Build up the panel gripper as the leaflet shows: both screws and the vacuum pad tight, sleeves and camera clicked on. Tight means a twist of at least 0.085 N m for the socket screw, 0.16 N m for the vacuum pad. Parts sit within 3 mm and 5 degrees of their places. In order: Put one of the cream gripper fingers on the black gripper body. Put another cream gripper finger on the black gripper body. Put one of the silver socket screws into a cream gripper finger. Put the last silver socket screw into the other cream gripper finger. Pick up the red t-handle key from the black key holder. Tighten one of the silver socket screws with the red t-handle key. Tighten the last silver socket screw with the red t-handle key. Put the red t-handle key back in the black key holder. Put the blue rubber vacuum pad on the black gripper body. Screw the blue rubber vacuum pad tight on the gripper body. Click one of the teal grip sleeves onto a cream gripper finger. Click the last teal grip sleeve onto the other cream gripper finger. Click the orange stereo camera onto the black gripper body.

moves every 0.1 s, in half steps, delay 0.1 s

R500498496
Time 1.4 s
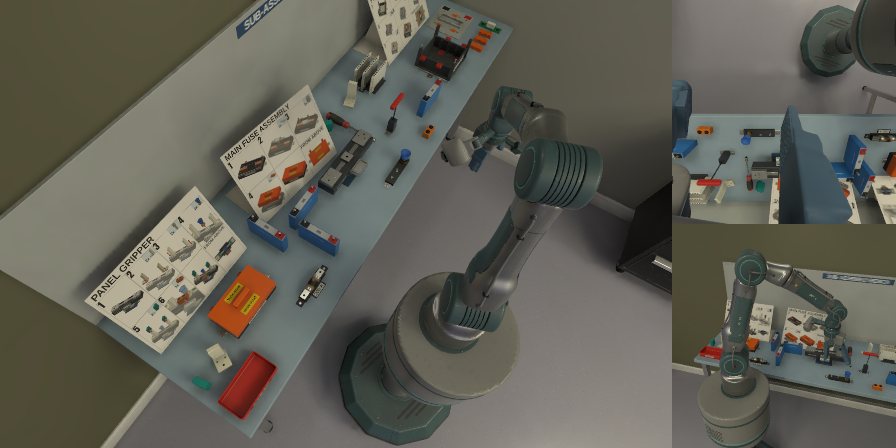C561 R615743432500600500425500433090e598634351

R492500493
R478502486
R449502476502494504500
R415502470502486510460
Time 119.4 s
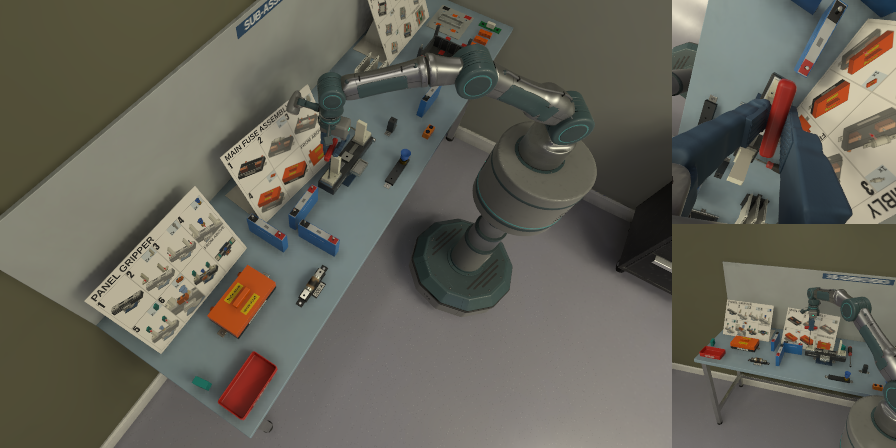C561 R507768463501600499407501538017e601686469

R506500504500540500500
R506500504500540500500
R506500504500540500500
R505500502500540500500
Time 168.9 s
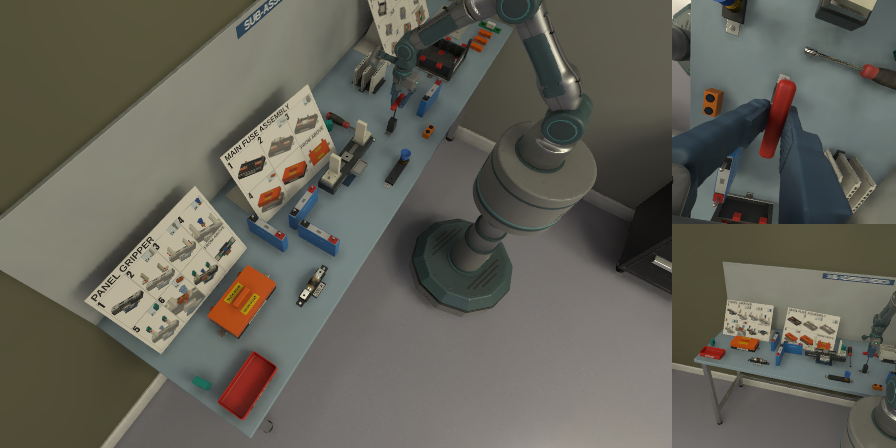C561 R572793542500600498415501552017e629660511

R504498498500500500517
hold
hold
R503496501
hold
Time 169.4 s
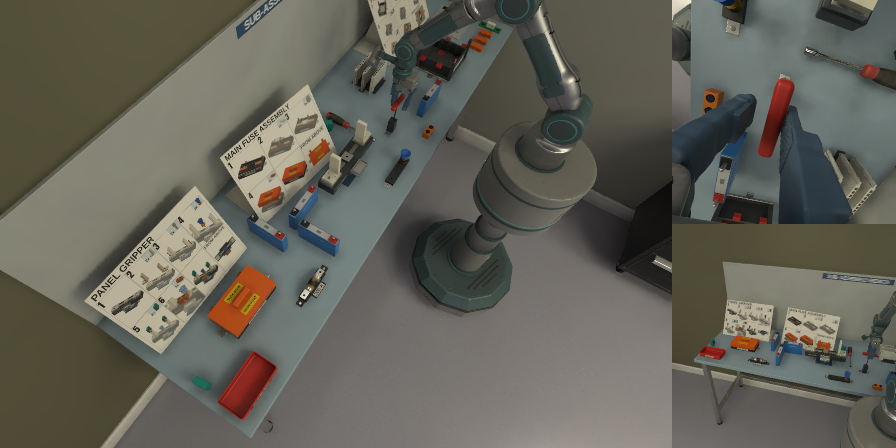C561 R572793542500600498415501552034e629660511

hold
R500498500
R496498502
R497498504
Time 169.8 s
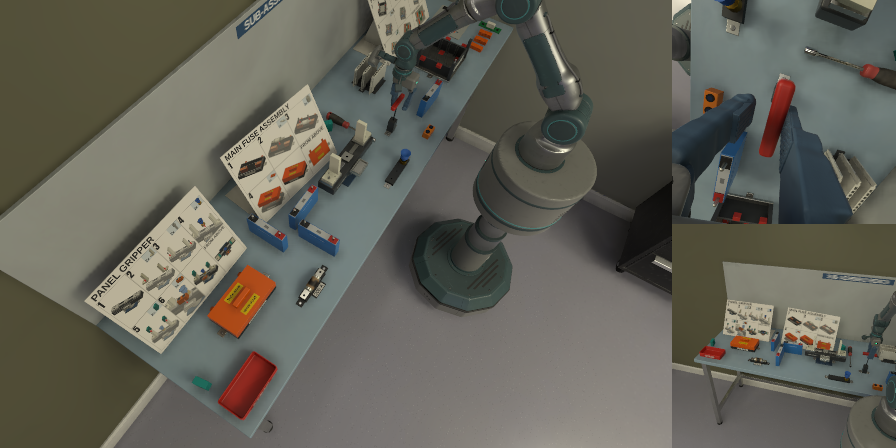C561 R572793542500600498415501552034e629660511

hold
hold
hold
R504484498
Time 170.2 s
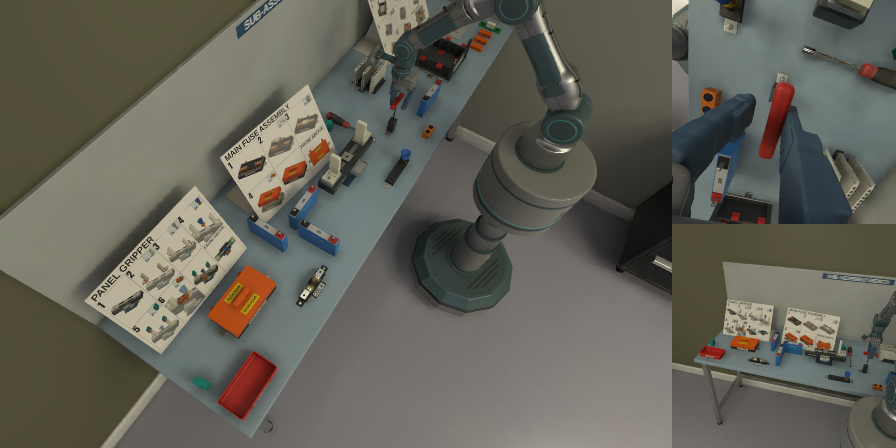C561 R571793543500600498415501552034e629660511

R504472498
R502460499
R504454498
R506448490500494500500
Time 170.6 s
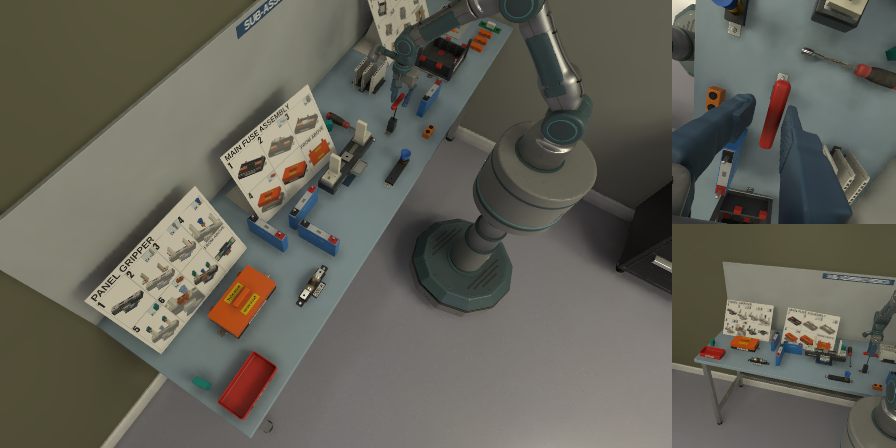C561 R571788543500600498415501552034e631658510

R510450475500484500500
R515462453498450501500
R520476435498418501521
R524492424498400501500
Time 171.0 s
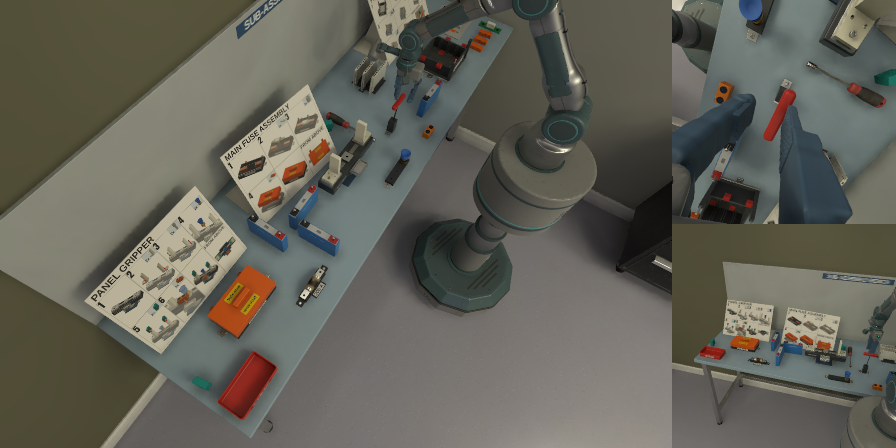C561 R573780536500600497405501531034e636652505

R525504422499398503500
R524512424499396503500
R525518426498396501500
R523522427500398500500
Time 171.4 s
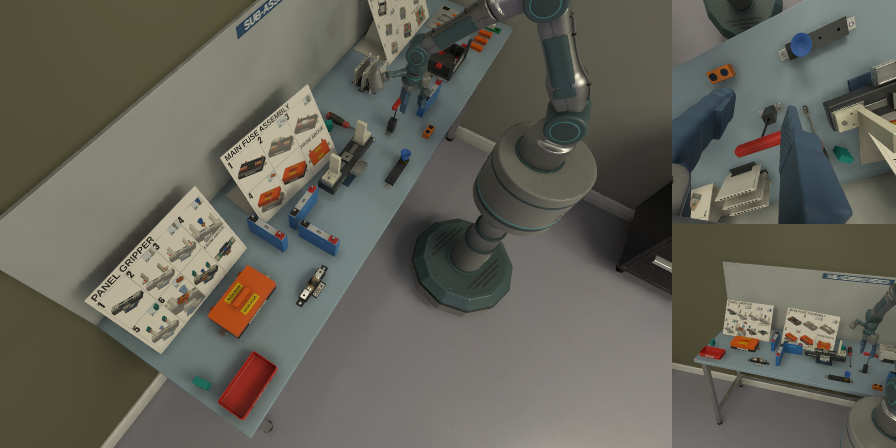C561 R577781521501600498409500459055e638648497

R523528427500398500500
R522532430498398501500
R522538434498398501500
R520544440499400503500
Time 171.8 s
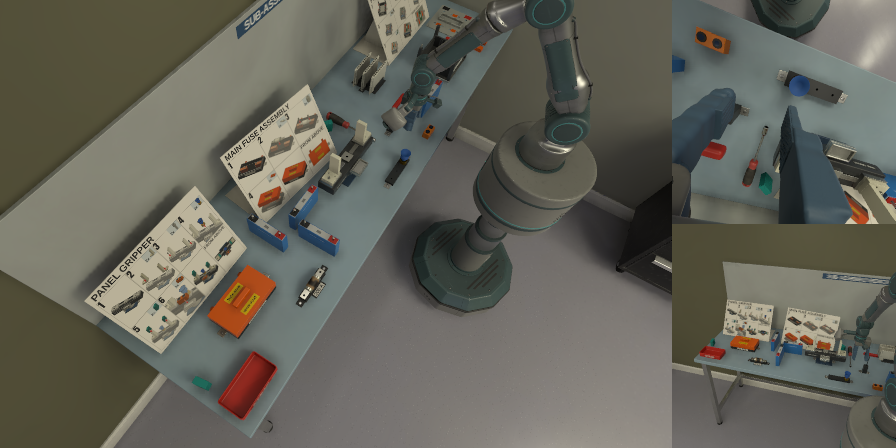C561 R581787506501600499460500408055e637648491

R518546445499404503500
R515546457498424501500
R511542473498450501500
R507532486498476501500
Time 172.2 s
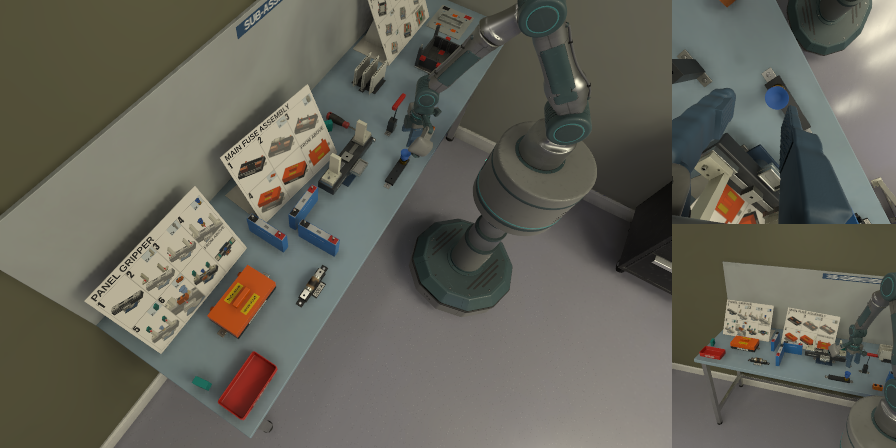C561 R584797496501600500520500402055e632650487

R506518493
R504506498500500500500
hold
hold
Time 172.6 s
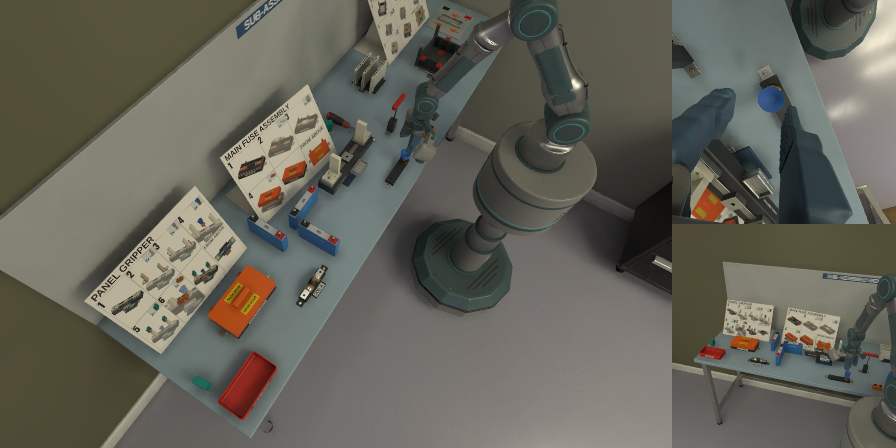C561 R584801495500600500527500404055e629653486

R504498498
R504500498
R504512498
R505528497
R505546497501500502500
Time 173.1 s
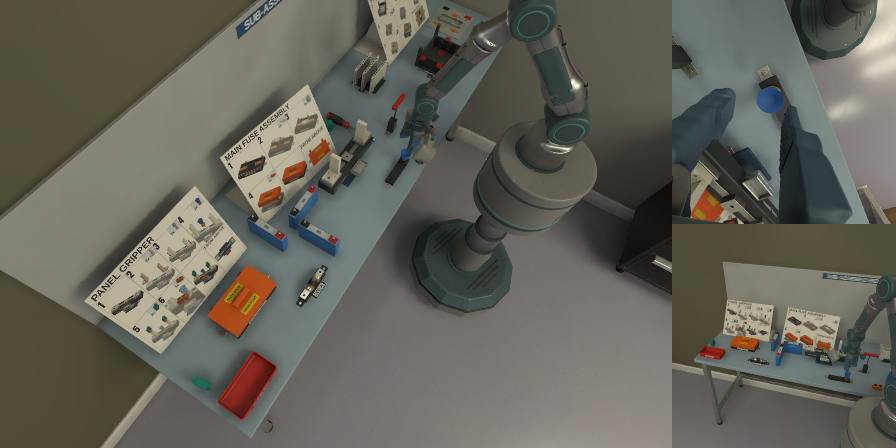C561 R584803494501600500527500404055e628654486

R505558497
R505562497
R502556499
R502536504
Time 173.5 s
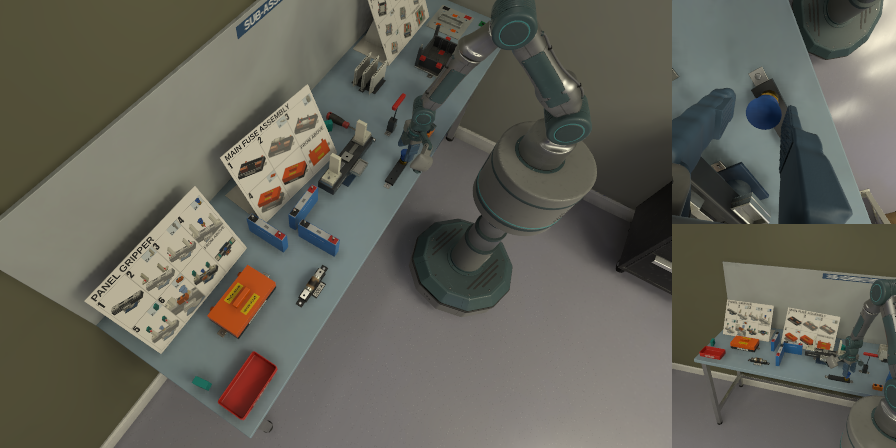C561 R585815494500600500527500404055e620661487

R501518506
hold
hold
hold
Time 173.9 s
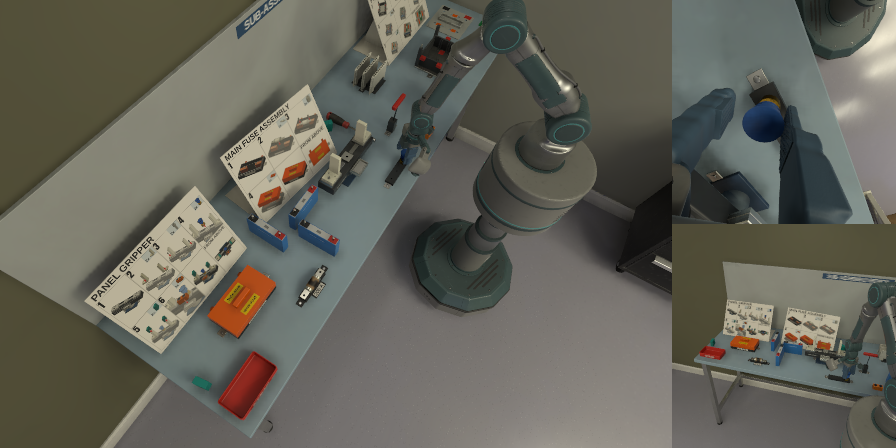C561 R585819495500600500527500404055e616665488

R503498501500500500460
R503498501500500500460
R503498501500500500460
R502496499500500500463
hold
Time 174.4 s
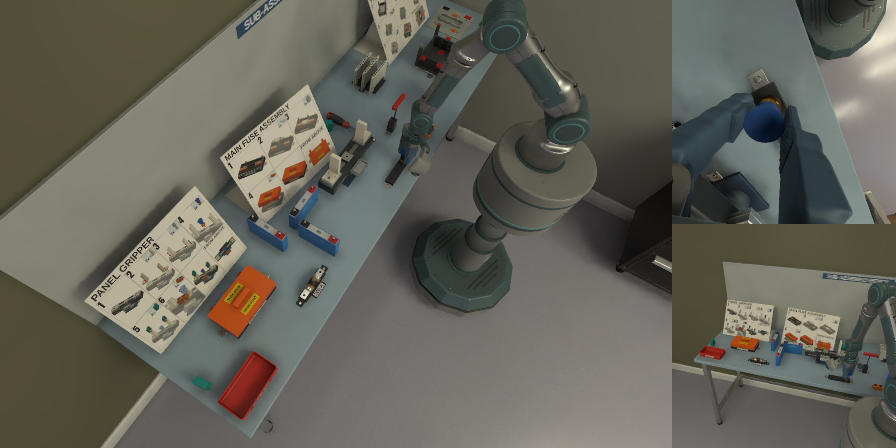C561 R585819495500600500527500404036e616665488

hold
R503498501
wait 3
R502490499
R502482499
R504470500
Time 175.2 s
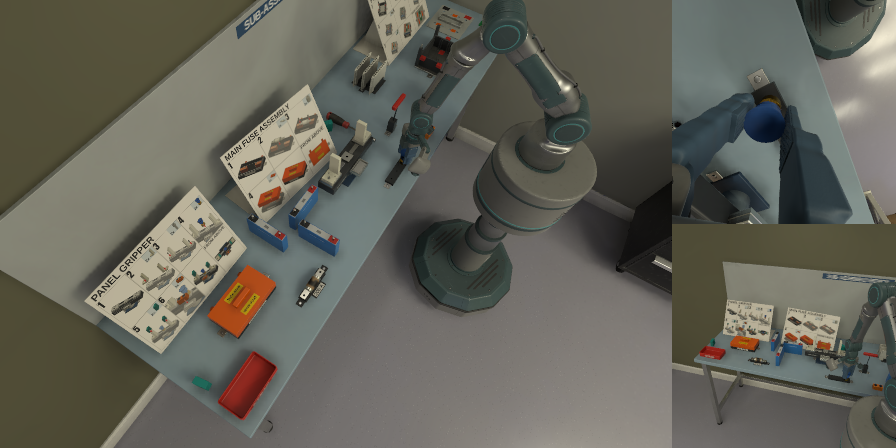C561 R585819495500600500527500404035e616665488

R503460501500498500500
R494448501501492502500
R484440499500480500500
R465436497500448500500
